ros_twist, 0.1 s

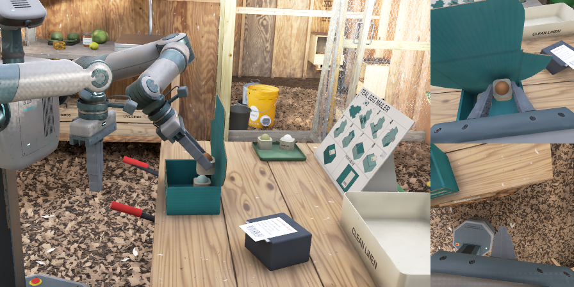R 500 -338 1012, 0 0 -100, 0 -100 0, 0. L 670 -29 985, 62 26 -74, 39 -92 0, 48. Base. Camera 1038 -1306 1510, -24 91 -33, 96 27 5

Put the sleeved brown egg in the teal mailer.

right_twist: {linear: {x: 0.000, y: 0.000, z: 0.000}, angular: {x: 0.00, y: 0.00, z: 0.00}}
right_gripper: {position: 0.000}
left_twist: {linear: {x: -0.002, y: 0.003, z: -0.131}, angular: {x: 0.00, y: 0.00, z: 0.00}}
left_gripper: {position: 0.045}
cmd_vel: {linear: {x: 0.000, y: 0.000}, angular: {z: 0.00}}
